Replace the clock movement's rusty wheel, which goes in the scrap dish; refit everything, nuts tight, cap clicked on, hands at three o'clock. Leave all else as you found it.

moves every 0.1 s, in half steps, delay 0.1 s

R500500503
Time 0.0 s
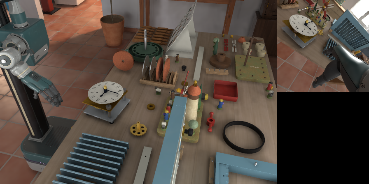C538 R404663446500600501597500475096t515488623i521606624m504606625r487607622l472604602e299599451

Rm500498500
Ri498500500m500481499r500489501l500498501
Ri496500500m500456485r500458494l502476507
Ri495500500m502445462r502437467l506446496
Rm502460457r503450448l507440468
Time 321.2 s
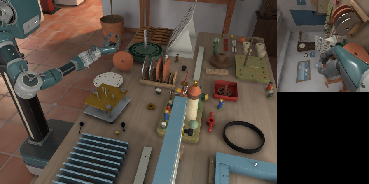C538 R466642556531444577587549501015t515531625i523562626m506562625r490540566l479539560e381652455

R458546479547536534500e463544524
R455554476542536534500e463538524
R451560475538536536500e463536524
R446564474533536535500e464532522
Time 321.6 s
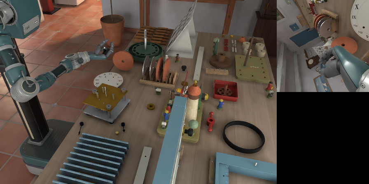C538 R458652549563435543572570501015t515531625i523562626m506562625r490540566l479539560e373661460

R442566473528536536500e465530521
R439564476523534535500e466526519
R437560479517530532500e469522519
R437554482513528531500e470520517
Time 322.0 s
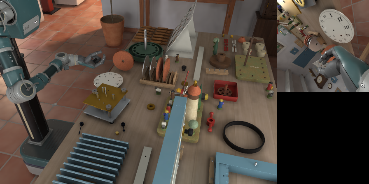C538 R446667542586450512550586501015t515531625i523562626m506562625r490540566l479539560e365667464

R440548485511524527500e472518516
R443542487508522525500e476514514
R450534488505518522500e480512512
R457528493505514519500e482510509
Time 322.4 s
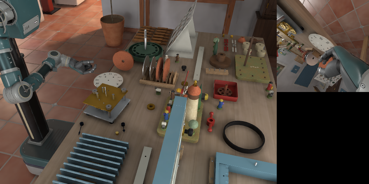C538 R434678538595469493531595501015t515531625i523562626m506562625r490540566l479539560e360670467

R465520495504512514500e486508507
R474514497502508510500e489504507
R486508499501504506500e495502503
hold
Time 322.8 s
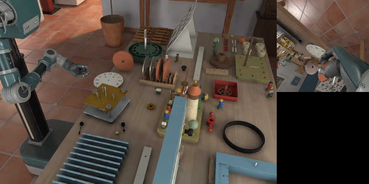C538 R428682536597478486522598501015t515531625i523562626m506562625r490540566l479539560e358671468

hold
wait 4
R502500501
hold
R499500502
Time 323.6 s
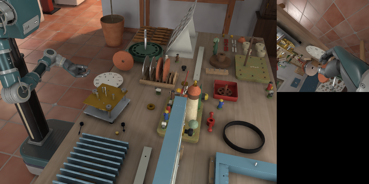C538 R428683536597479485522598501015t515531625i523562626m506562625r490540566l479539560e358671468

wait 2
R499498504500498500500
R498496509500494500500
R499496507
hold
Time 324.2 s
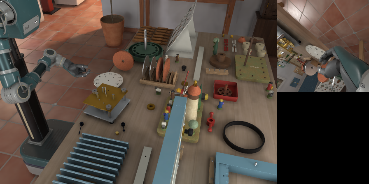C538 R428682537597479488522598502015t515531625i523562626m506562625r490540566l479539560e358671468

hold
hold
R499514502498498499500
R500532500
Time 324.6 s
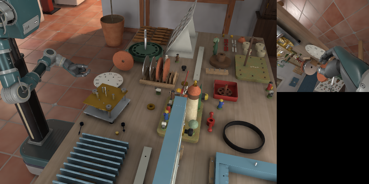C538 R428683537597478489522598502015t515531625i523562626m506562625r490540566l479539560e358671467

R498550499496496499500e495498493
R500560497496496499500e498496496
R505558497496496499500e500498497
R513550497496496499500e503500500
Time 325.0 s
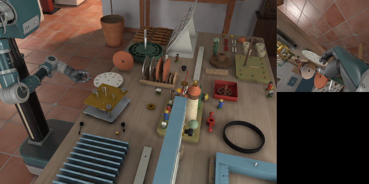C538 R429695536597477491523597500015t515531625i523562626m506562625r490540566l479539560e357671467

R524534499e510500503
R533518498t500504500i500496500m500498500e516498503
R535508498499500502500t500506500i500494500m500495500e519496502
R530504498t500506500i500494500
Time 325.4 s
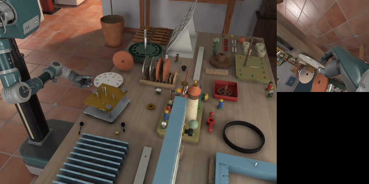C538 R436700535597477493523597498007t515536625i523558626m506558625r490540566l479539560e360670467

R516500500t500506500i500494500m500495500
Rt500505500i500494500m500495500
Rt500505499i500499499m500495500
Rt500504499i500496499m500499500
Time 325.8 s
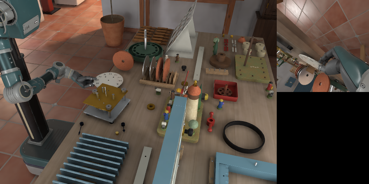C538 R437700535597477493523597498001t515538625i524554627m506554626r490540566l479539560e361670468

Rt502522491i497488495m499492495r500501498l500500499
Rt505539479i495478490m498483489r500500497l500500497
R500498503t508548466i492472484m498478484r500500497l501500497
R500488503t508547467m498478486r500500497
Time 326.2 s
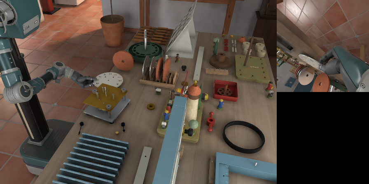C538 R437700535597478493522597498000t515541624i523553626m507553624r490540563l479539557e361670468

R499478502t508547467r500500497l501501497
R499472502i493474485r500500497
R499474502r500500497l500500498
R500482503500500497500m498478485r500500497l500500498
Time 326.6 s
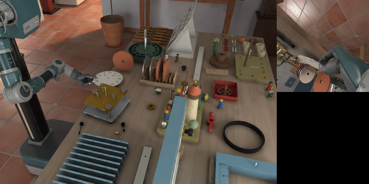C538 R437696535597478493522598498000t515541624i524553626m506553625r490540560l479540554e361670467

hold
hold
Rr499501499l500501498
R497496503
R497484503503500500500
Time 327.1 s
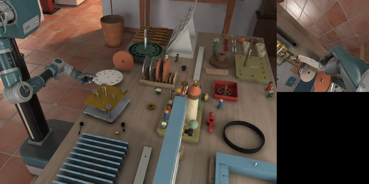C538 R437695535597477493523597498000t515541624i524553626m506553625r490540558l479540552e361670467

R500470503506500499500r500501499l500501499e508494491
R500458500e512490489
R500450497501498498500
R504450483501492498500r500502499
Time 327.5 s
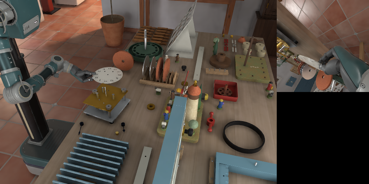C538 R437688535597478493522598501000t515541624i524552626m506553625r490541557l478542551e362668464

R509454461500484497500
R514460432500472497500e491424392
R518462409500464497500e478388366
R520460397500460500500
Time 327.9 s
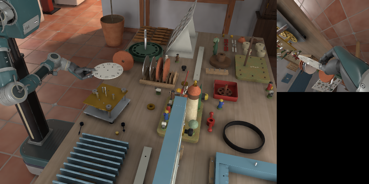C538 R439679524597478508522597505000t515541624i524552626m506553624r490543556l478542551e360652443

R520460400500456500500
R521460401500456497500
R523460400500456497500
R523458400501456498500
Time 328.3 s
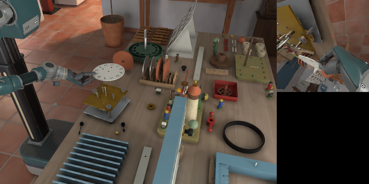C538 R444671503590477538520597511000t515541624i524552626m506553624r490543556l478542551e347624424

R522460404500458500500
R522462404498458499500e458466491
R523460402500456500500e473494498
R522462404500456500500
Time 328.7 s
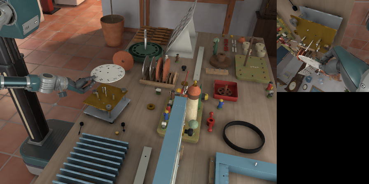C538 R448663482573478565515598516000t515541624i524552626m506553624r490543556l478542551e338614421

R522460407501456498500
R521466414503460497500
R521478424501464498500
R513504456501476498500
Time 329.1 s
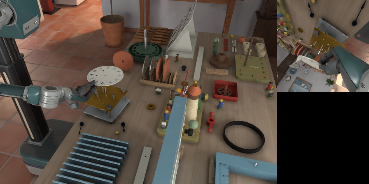C538 R451656462550479584509598519000t515541624i524552626m506553624r490543556l478542551e346617422

R503530490
R496538507
R498528506
R499516504
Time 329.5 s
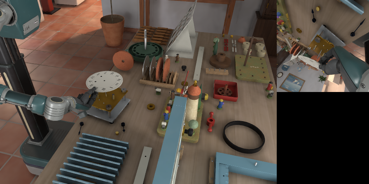C538 R452662458544478587508598520000t515541624i524552626m506553624r490543556l478542551e350621423

R499504504503500500500
R499498504
hold
hold
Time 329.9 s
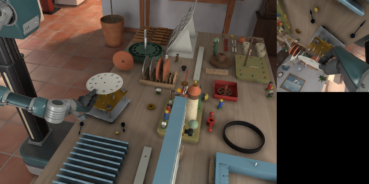C538 R452663458544478587508597521000t515541624i524552626m506553624r490543556l478542551e350621423

hold
R499500504
R499504504502500501500
R499508504502498501500
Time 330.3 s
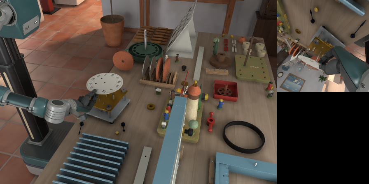C538 R452664458544478587507597521000t515541624i524552626m506553624r490543556l478542551e350622423

R499508504502498501500
R499508504
R499508504
R497508503
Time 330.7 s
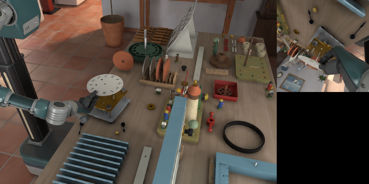C538 R453666458544478587506597522000t515541624i524552626m506553624r490543556l478542551e351623424

R497506503
R499506504
R499504504
hold
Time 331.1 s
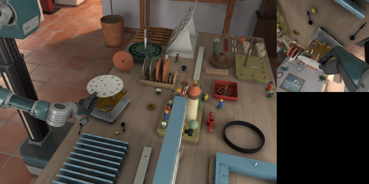C538 R452668458543478587506597522000t515541624i524552626m506553624r490543556l478542551e352624424

hold
hold
R499510504500500500500
R500520503
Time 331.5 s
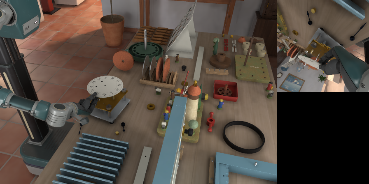C538 R452669458544478587506597521000t515541624i524552626m506553624r490543556l478542551e352624424

R499516504
R499504504
hold
hold
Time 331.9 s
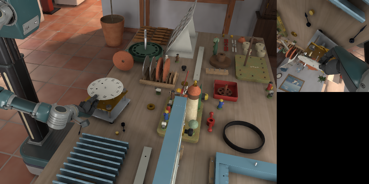C538 R452671458544478587506597521000t515541624i524552626m506553624r490543556l478542551e352625425

R499500504489498507500
R500502503477498512500
R500500503469500516500
R500500503466500516500e506462489
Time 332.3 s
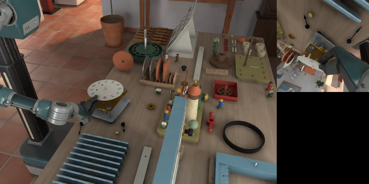C538 R453673458544494590498600507000t515541624i524552626m506553624r490543556l478542551e353621424

R499500504466500516500
R499502504466500516500
R499502504465500518500
R501502506465500518500t509546468i492472485m498478486
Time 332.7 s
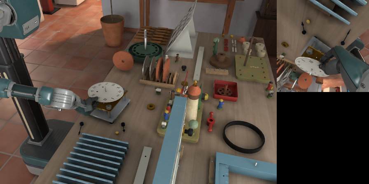C538 R453674458543526587484596479000t515543623i524553626m506554625r490543556l478542551e354615422

R501502506466500516500
R499504507469500516500t506536479i494478489m498481489
R499502504478500511500t502513495i497492497m499493496
R499502504t500499500i499500499m500499499
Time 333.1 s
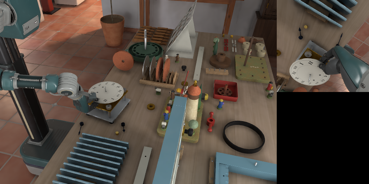C538 R453675458540545580476589461000t515543623i524556627m506556626r490543556l478542551e358612422

Rt500498500i499500499m500500499
Rt500498500i500500499m500500499
Rt500498500i500501500m500501499
Rt500494500i500505500m500505499r500499501l500499501
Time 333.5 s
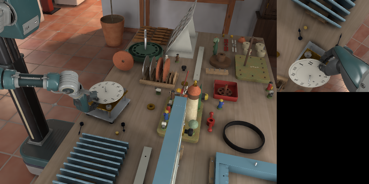C538 R453676458539546580476589461002t515540624i524556626m506557625r490543556l478542551e358612422

Rt500492500i500506499m500507499r500499502l501497503
Rt500492500i500504499m500504500r500498506l500499504
Rt500497501i500501500m500500501r500499504l500499503
Rr500499507l500500506
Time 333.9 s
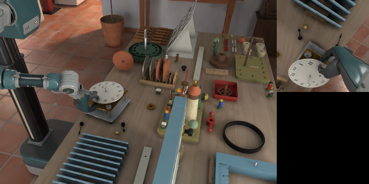C538 R453676458539546580476589461016t515531624i524561625m507563625r490541561l478540554e358612422

R499496502
Rt500501500r500499503
Rr500500501
Rr500500501
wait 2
R490498487
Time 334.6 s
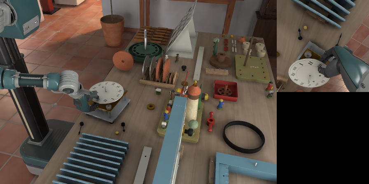C538 R453676458539546580476589461014t515532625i524561626m507561626r490540566l478539559e358612422

R481496469t500498500i500502500m500502500
R478482461t500494500i500506500m500506500
R481460466
R490432481
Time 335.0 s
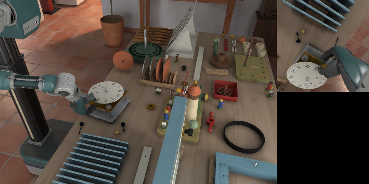C538 R449673451539546580476589461021t515529625i524565626m507565626r490540566l478539559e354609421

R495414496
R499424504
R499448504
R500472503
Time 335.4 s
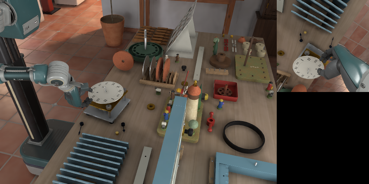C538 R448657450539546580476589461025t515527625i524567626m507567626r490540566l478539559e352606420

R499490502
hold
hold
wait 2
R500500503500498500500
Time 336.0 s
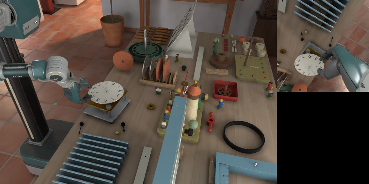C538 R448656450539546580476589461025t515527625i524567626m507567626r490540566l478539559e352605420

R502498504500494497500
R503498505498490493500
R508498506496486489500e507496501
R511496506495480488500e512496502
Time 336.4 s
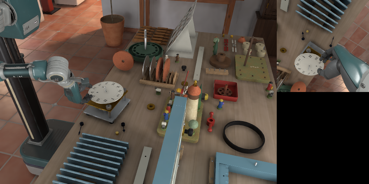C538 R449656450536545581481589459025t515527625i524567626m507567626r490540566l478539559e353605420

R513496506494474485500e516502503
R515496507492470481500e516504503
R518496507492466478500e517506504
R519496508490460474500e517502504
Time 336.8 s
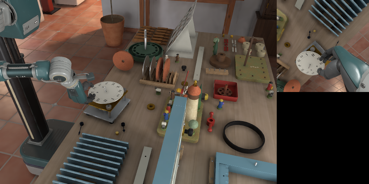C538 R452655451525545586501588453025t515527625i524567626m507567626r490540566l478539559e356606421

R519498508489458473500
R521498509487454471500
R522500508484452469500
R523500506483450468500
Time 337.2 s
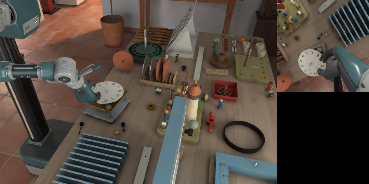C538 R456655452505550587535580452025t515527625i524567626m507567626r490540566l478539559e361607422

R522502505481446466500e525502507
R522504505479446465500e528500507
R523504503479446465500e526504509
R524506502477444465500e525508510
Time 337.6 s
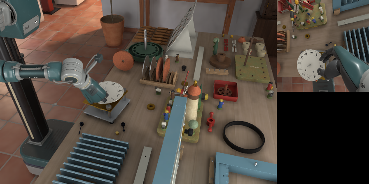C538 R461656452487563577571561463025t515527625i524567626m507567626r490540566l478539559e366608424

R524506499475444464500e528506510
R525506497474446466500e525504510
R525506497474446466500e527506512
R525508497473448467500e527506512
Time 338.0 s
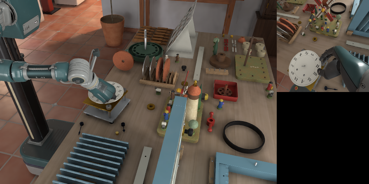C538 R466659451477580556593535489025t515527625i524567626m507567626r490540566l478539559e372608426

R525508495474450468500e527506512
R525506495474452471500e524506512
R525506495476456473500e524506512
R525504495475460474500e520504511
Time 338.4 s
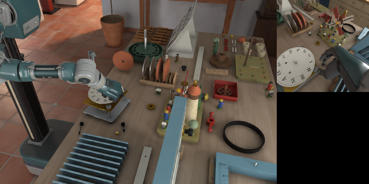C538 R473661448481594528596512524025t515527625i524567626m507567626r490540566l478539559e377609428

R524504496476464475500e518502510
R521502496479466478500
R518502497481470482500
R517502498484476485500
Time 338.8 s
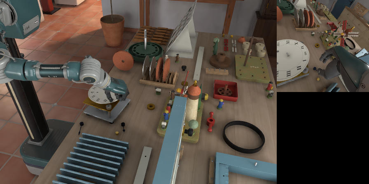C538 R478662446491599511589503545025t515527625i524567626m507567626r490540566l478539559e380610430

R514502499487480487500
R508500499489484491500
R506500499492490494500
R502498501495494496500
